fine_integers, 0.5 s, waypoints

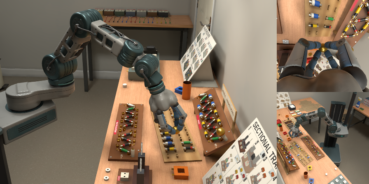R 303 -615 145, 18 -39 -90, 13 -90 42, 22, tips 0 -21 156, 21 0 156, 0 20 156, -20 0 156. Base. Camera -587 -1161 794, 70 57 -44, 64 -77 1
30340,-61487,14478,27061,2375,2131,2219,0,-2106,15562,2077,0,15625,0,2013,15601,-2045,0,15602,0,0,0

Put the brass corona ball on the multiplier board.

20726,-50897,12161,27386,6645,4847,730,0,-1034,15081,107,0,14549,0,143,14618,-169,0,14618,-5,0,-5
